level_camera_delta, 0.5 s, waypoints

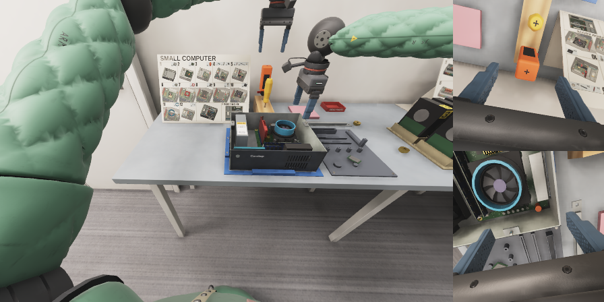R 274 255 521, 0 100 1, 3 -1 100, 100. L 183 101 736, 0 100 0, -100 0 4, 80. Base. Camera 394, 0 67 74, 100 0 0

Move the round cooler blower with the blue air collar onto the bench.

R446552468499500500501 L500500500 B500500500
